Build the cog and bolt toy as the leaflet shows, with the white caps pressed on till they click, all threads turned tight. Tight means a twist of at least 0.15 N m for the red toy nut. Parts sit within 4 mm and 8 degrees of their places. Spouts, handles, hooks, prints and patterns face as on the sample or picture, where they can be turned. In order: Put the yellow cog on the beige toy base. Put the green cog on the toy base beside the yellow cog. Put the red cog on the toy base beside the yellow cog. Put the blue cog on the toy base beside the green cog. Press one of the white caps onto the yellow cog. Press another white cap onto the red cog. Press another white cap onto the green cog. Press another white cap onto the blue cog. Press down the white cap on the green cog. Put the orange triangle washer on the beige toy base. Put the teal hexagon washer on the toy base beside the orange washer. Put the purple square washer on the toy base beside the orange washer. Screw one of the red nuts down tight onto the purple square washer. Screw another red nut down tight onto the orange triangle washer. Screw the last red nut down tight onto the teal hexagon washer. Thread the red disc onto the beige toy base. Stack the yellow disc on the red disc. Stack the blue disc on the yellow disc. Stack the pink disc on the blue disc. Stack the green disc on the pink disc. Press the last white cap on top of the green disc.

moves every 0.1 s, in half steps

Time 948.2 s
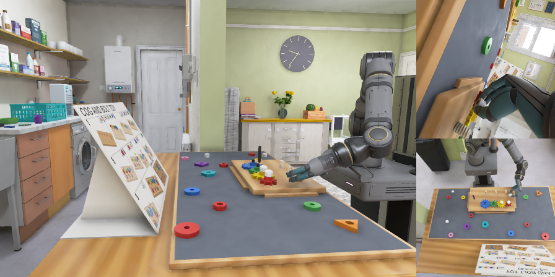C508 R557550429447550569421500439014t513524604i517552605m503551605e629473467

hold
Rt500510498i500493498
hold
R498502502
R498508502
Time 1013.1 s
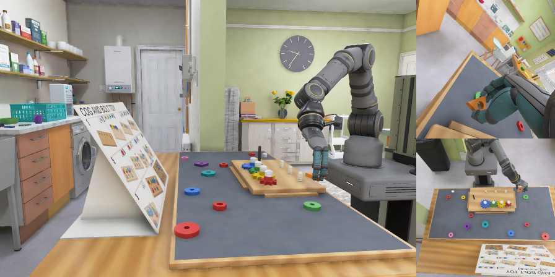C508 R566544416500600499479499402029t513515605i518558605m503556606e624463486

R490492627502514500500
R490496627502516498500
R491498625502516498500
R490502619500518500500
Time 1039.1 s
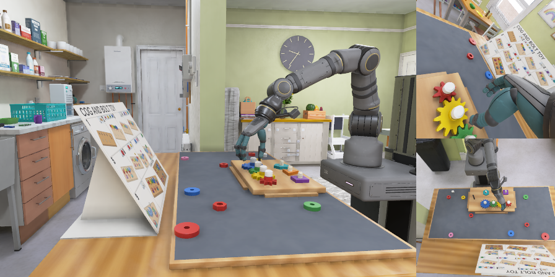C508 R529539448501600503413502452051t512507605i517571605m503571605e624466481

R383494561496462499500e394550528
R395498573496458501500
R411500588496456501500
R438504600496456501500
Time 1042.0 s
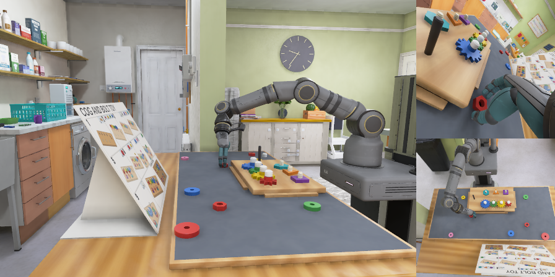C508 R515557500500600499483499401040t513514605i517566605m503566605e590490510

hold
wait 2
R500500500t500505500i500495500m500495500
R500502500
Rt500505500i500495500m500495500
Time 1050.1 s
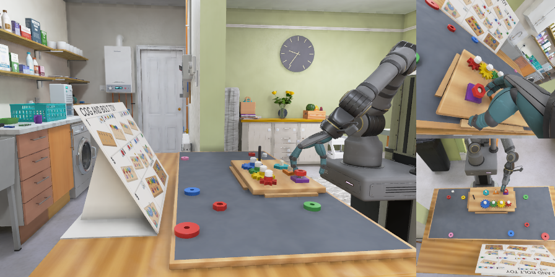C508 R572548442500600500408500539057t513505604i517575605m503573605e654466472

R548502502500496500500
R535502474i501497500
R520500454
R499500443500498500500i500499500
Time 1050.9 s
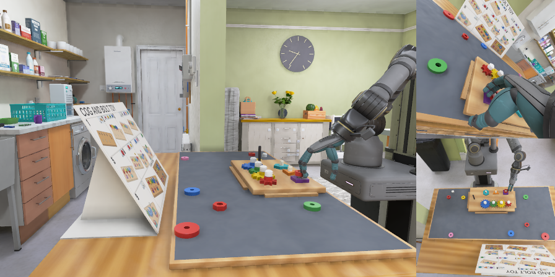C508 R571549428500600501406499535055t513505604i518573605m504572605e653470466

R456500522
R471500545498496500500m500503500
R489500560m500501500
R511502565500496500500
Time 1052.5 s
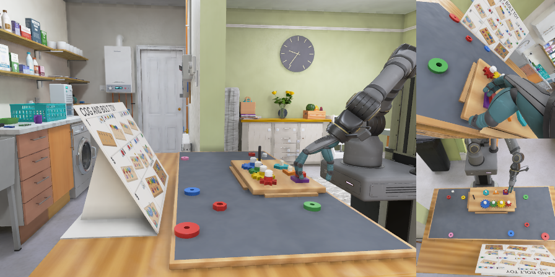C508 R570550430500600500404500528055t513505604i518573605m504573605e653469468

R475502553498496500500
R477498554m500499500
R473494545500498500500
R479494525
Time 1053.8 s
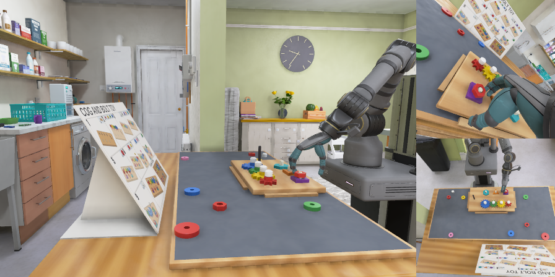C508 R572549442499600500403499526057t513505604i517576605m504573606e654463476

R543502507
R532500487i500496501
R522500472
R511500459
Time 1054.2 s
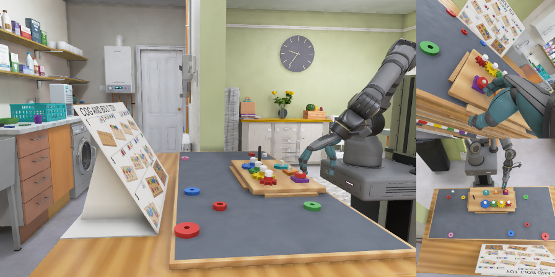C508 R578549439499600500403499526055t513505604i517572606m504573606e657463478

R501500451i501499500
R487500450
R476500456i501501500
R466502469i500501500
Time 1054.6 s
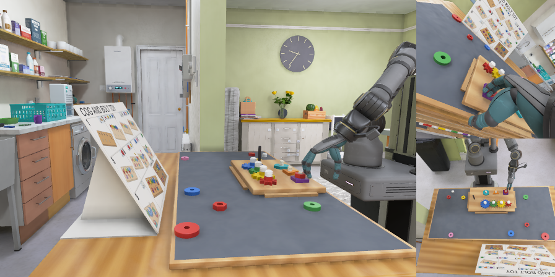C508 R576550430499600500403499526054t513505604i518572606m503571605e656466472

R462502484m500502500
R459500501m500503500
R461500517
R473500537
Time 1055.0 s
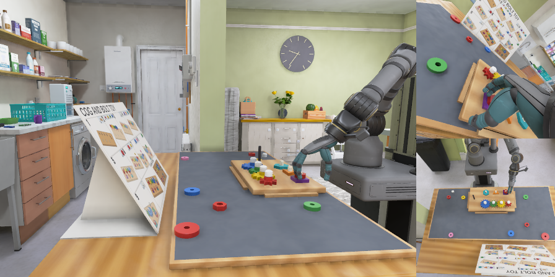C508 R569550431499600500403499526055t513505604i518572606m504573605e652468468

R484502549
R484498549
R474496541
R477494524m499498500
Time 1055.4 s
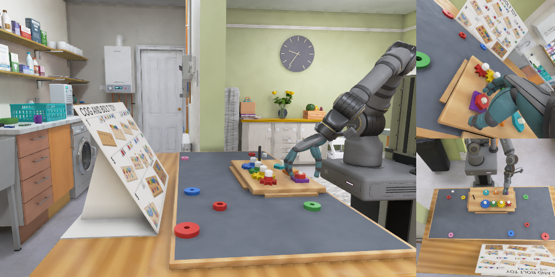C508 R566550438500600500403500526056t513505604i518572606m504575605e651466471

hold
hold
hold
R499502504500512500500t500503500i500499500m500497500
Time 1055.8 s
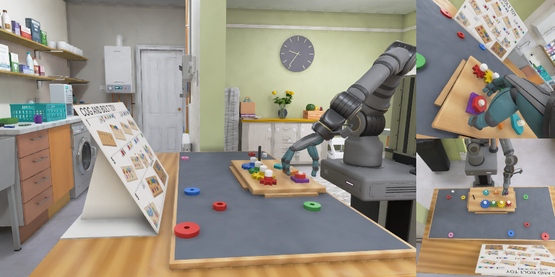C508 R565549439499600500403500526055t513505604i518572606m503574605e650466472

R497504505500520500500t500505500i500497500m500495500
R497504505500520500500t500505500m500495500
Rt500505500i500496500m500495500
Rt500505500i500496500m500495500
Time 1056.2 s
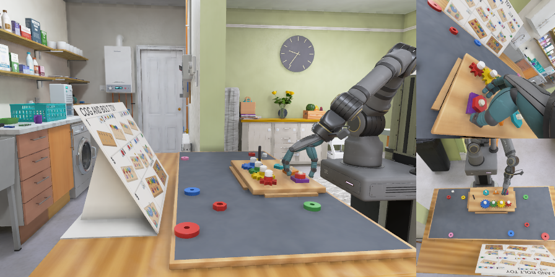C508 R564550439499600500407499536045t513511604i518569606m503568606e650468469

Ri500496500m500495500
Rt500504500i500495500m500494500
Rt500504500i500495500m500494500
Rt500504500i500494500m500494500
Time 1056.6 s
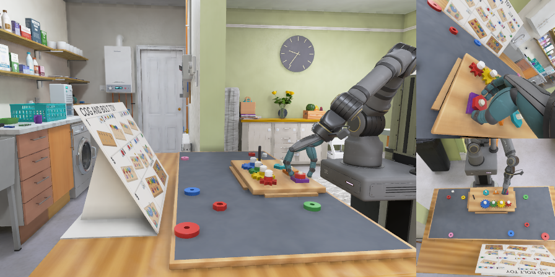C508 R564550439499600500407499536034t513515604i518563606m503561606e650468469

Rt500504500i500494500m500494500
Rt499504500i500494500m500494500
Rt499504500i500493500m500497500
Rt500504500i500493499m500500499
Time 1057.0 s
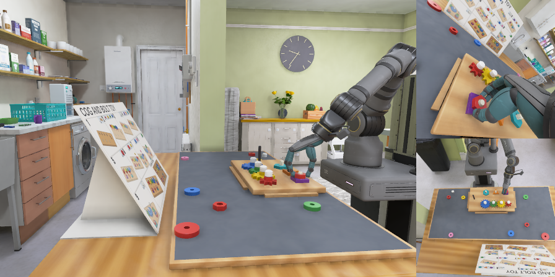C508 R564550439499600500407499536026t513519605i518557606m503557606e650468469

R500500500500504500500t500505499i500495499m500496499
R500500500500522500500t501515496i499490496m500493497
R500498500500542500500t502523492i499484494m501490496
R500498500500558500500t503526491i499482493m501489496e498540455
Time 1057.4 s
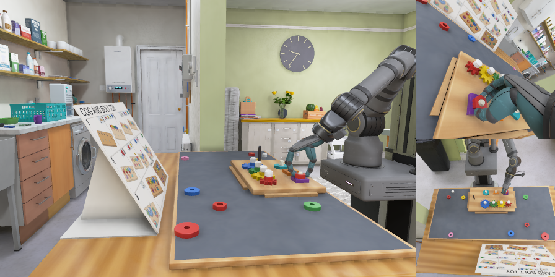C508 R564550439499600500414499551022t511521604i518556605m503555605e650470466

R498498502500562500500t504521493i499485495m501492497
R498498502500564500500t506522493i499484495m500491497
R498498502500564498500t508524492i499483494
R500498502500564498500t510524492
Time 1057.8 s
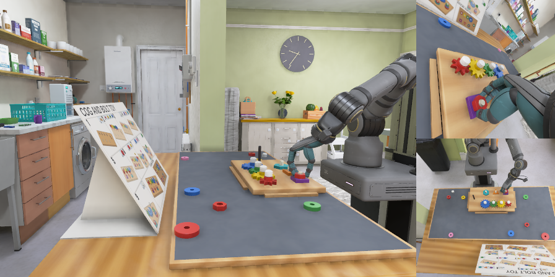C508 R564550439500600500440499580020t506522604i519555605m503554605e647478458

R500498500500560500500t512524491
R500498500500542500500
hold
Rt516523492i497483494
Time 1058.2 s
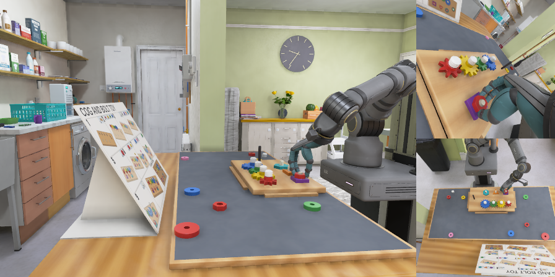C508 R564550439500600501460499592019t504523603i520555605m503554605e643483455

Rt518523492i497482493
hold
Rt514518495i498486496m501494498
Rt505506499i499495499m500498499
R498496500t500499500i500501500m500501500
Ri499501500
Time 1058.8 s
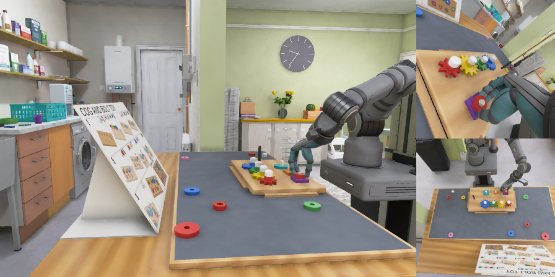C508 R564550439500600501460499592021t504522603i521556606m503556605e643483455

R498494502t500498500i499502500m500501500
R498482502498498500500t501498500i500502500m500502500
R498468502500492500500t502495500i500505499m500505499
R492464502500480500500t505490501i499510499m500511499
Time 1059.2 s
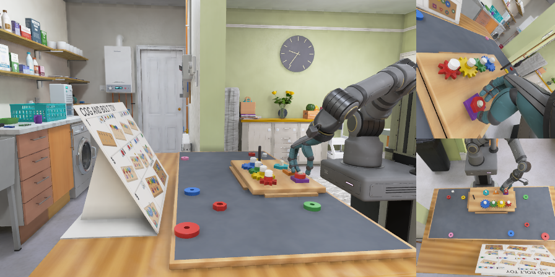C508 R564547439500600500459500591027t504519603i520559606m503559605e643481456

R485470499500470500500t506491501i498509500m500510500
R474478496500460500500t506494501
R466480493500456500500
R457484493500454500500t503499500
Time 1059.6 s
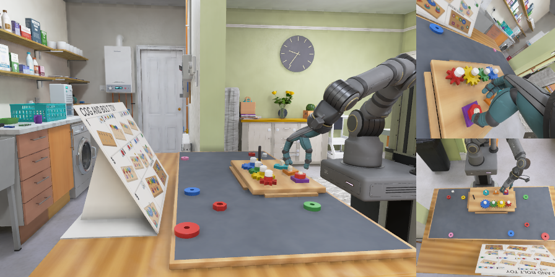C508 R561543438500600500440500580045t511511604i518568606m503568605e644477459

R453486492500456500500i499500500
R449488491498456500500t501500500
R446490490498456500500
R442492488498454500500
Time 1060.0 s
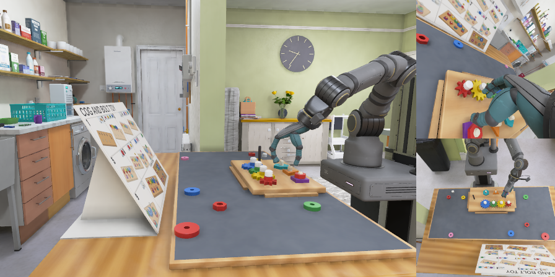C508 R552541436500600500420500560045t512510604i518568606m503568605e640475461

R440494487500456500500
R438496487500456502500
R438498487498456502500
R438500487498454500500
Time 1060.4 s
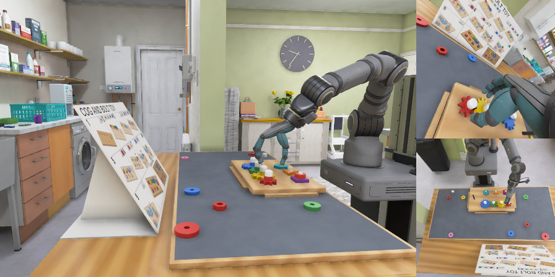C508 R541540433500600501406500535045t512510604i517568606m503568605e634475463

R438500487498454500500
R438502487500454500500
R438504487500456500500
R440508489498456500500
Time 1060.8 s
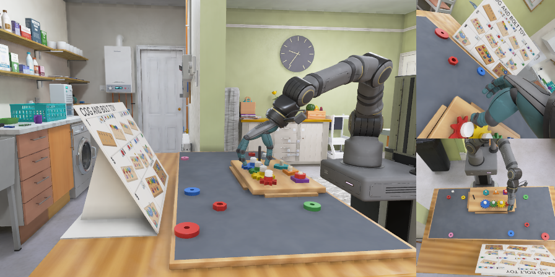C508 R530541431500600501400500507045t512510604i517568606m503568605e624476466

R440510489498456500500
R444512490498454500500
R446514490498454500500
R453516492498456500500
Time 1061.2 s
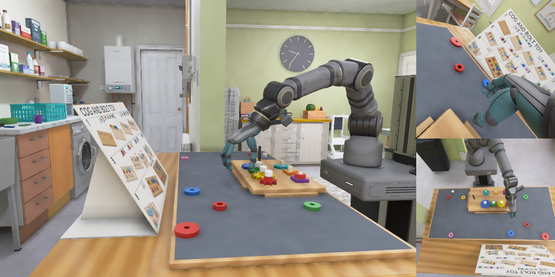C508 R519543428500600500402500479045t512510604i517568606m503568605e613479471

R457520493500456500500
R466522493500456500500
R472524496498458500500
R483520498498468500500
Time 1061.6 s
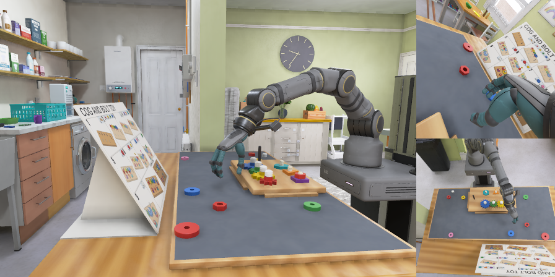C508 R512547427500600500412500453045t512510604i517568606m503568605e603485477

R492516502498478500500
R498508500498488500500
hold
R498500502500498500500
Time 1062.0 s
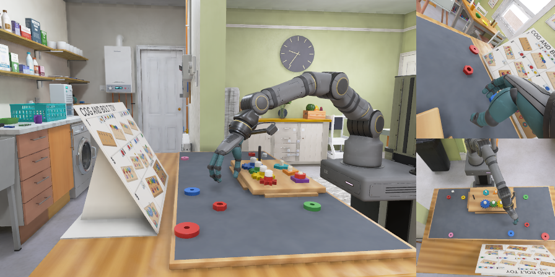C508 R511549426500600499417500444045t512510604i517568606m503568605e600487479

hold
hold
B500501500
B503509500
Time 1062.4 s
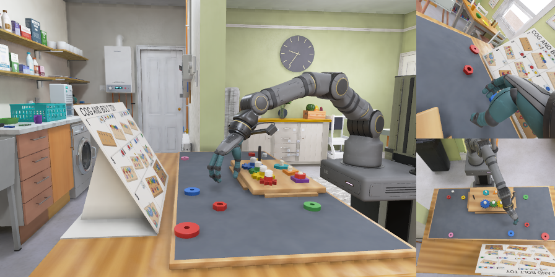C508 R511549426500600500417500444045t512510604i517568606m503568605e600487479

B507524500
B511538500
B513547500
B513548500
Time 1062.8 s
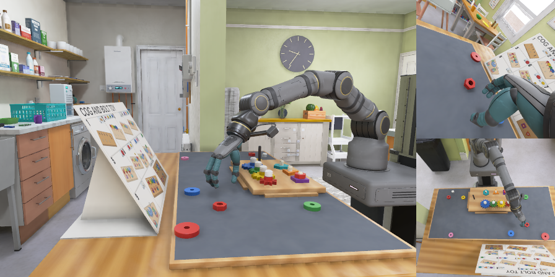C508 R508549412500600500417500444045t512510604i517568606m503568605e597487465

B511541500
B507527500
B503511500
hold
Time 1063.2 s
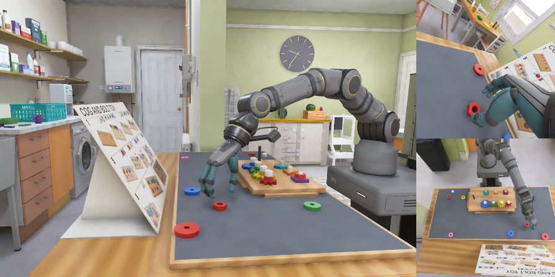C508 R506550399500600500417500444045t512510604i517568606m503568605e595487452

hold
hold
hold
hold
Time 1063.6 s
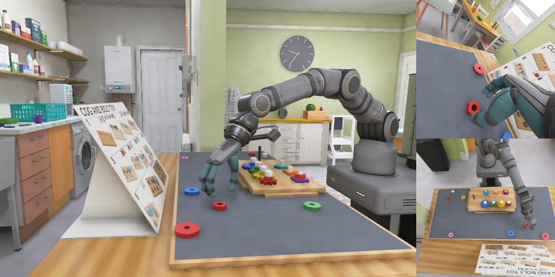C508 R506549400500600500417500444045t512510604i517568606m503568605e595487452

hold
R499516504500502500500t500501500
R497534505500504500500t501506500i500497500m501498500
R497542505t500502500i500498500
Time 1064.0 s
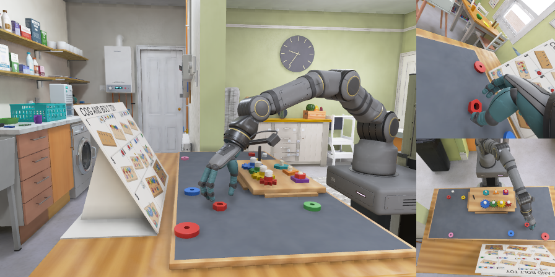C508 R506553400500600500416500445042t513513604i517567606m503568605e594488452

R499536504t500506500i500496500
R501524504t500499500i501500500
R500512502i500501500
hold
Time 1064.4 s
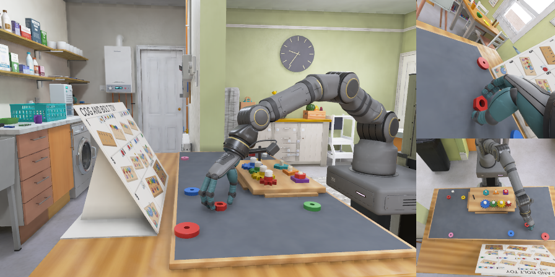C508 R506557400500600500416500445040t513513604i518566606m504567605e594490452

hold
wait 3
R501498504
hold
hold
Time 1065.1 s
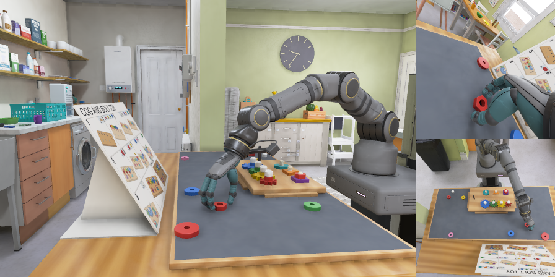C508 R506557401500600500416500445041t513513604i517567606m504567605e594489452

hold
R498500502t500503500i500497500m500497500
R497502505t500505500i500495500m500495500
Ri500495500m500495500
Rt500504500i500494500m500495500
Rt500504500i500494500m500495500
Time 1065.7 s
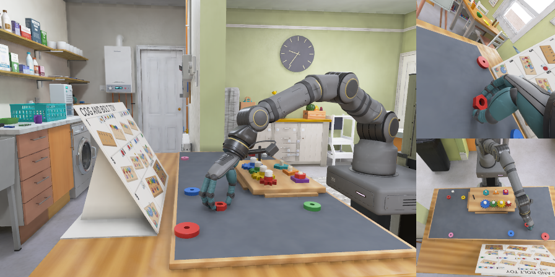C508 R505558401500600500416500445031t513517604i517561606m504561605e593490452

Ri500494500m500495500
Rt500504500i500494500m500495500
Rt500499500i500498500m499500500
Rt501510498i500493498m500498499
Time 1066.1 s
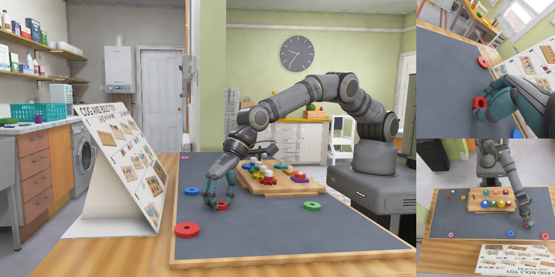C508 R505558401500600500416500445026t513518605i518556606m504557606e593490452

R500496502t502521494i500488495m500495497
R501478504500498500500t503528491i499483494m500492497
R501458512500496500500m500492497
R506436536500490500500i499482494m500491497
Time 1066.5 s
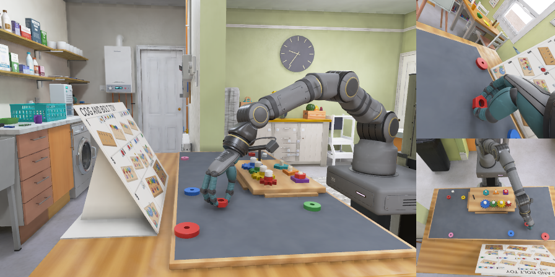C508 R506555401500600500417500445023t513521604i517556605m503557605e594488453

R512428563500486500500
R518432590500484500500
R520444606500484500500
R522456614500484500500
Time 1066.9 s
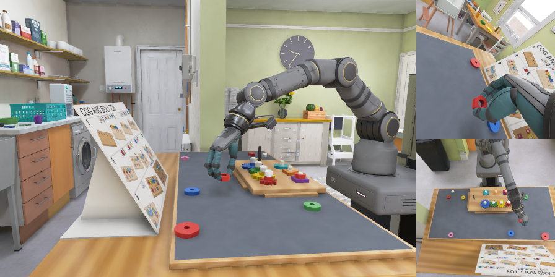C508 R508543415500600500422500437023t513520604i517555605m503556605e597477463

R522466618500486500500
R525474619500486500500
R525480619502484498500
R522486616502484498500
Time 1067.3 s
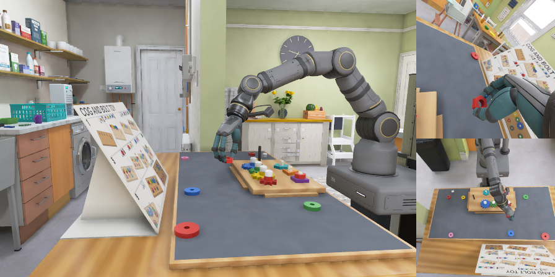C508 R513538437499600500428499430023t513520604i517555605m503556605e603469476

R520494606500482498500
R515500583500484500500
R510506555500486500500
R506506527
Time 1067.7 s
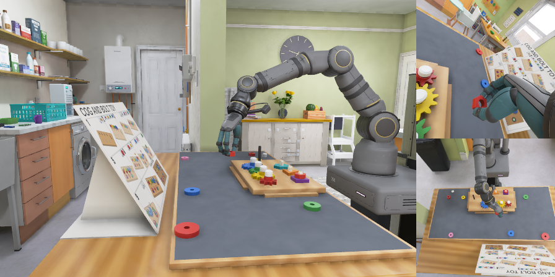C508 R516537453499600500436500423023t513520604i517555605m503556605e605467484

R503504512
hold
Rm501493498
hold
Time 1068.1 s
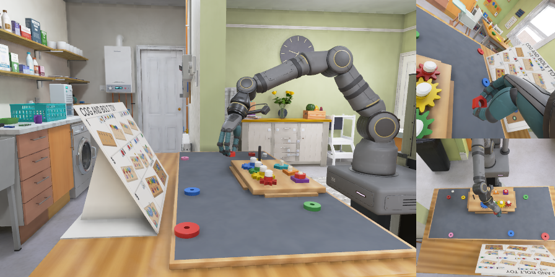C508 R516538454500600500437500422023t513520604i517555605m503556605e605468485

Rt502526490
hold
B496500500
B486500500
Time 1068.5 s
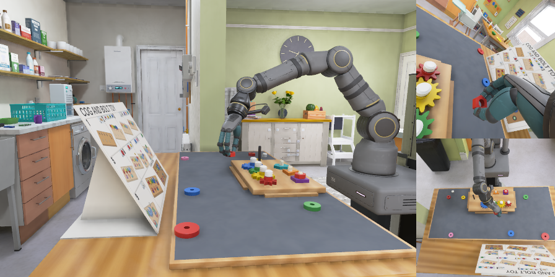C508 R516538454500600500437500423023t512521604i517556605m503557605e605468485

B472500500
B458501500
B447501500
B441501500
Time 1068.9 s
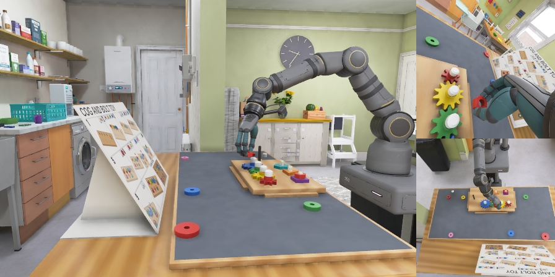C508 R532538455500600500437500423023t512521604i517556605m503557605e621467486

B440500500
B443500500
B450501500
B461501500
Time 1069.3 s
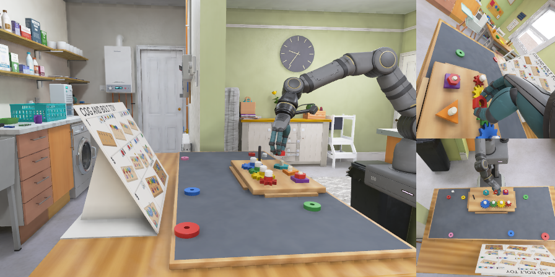C508 R559537457499600500437500423023t512521604i517556605m503557605e649468488

B474500500
hold
hold
hold
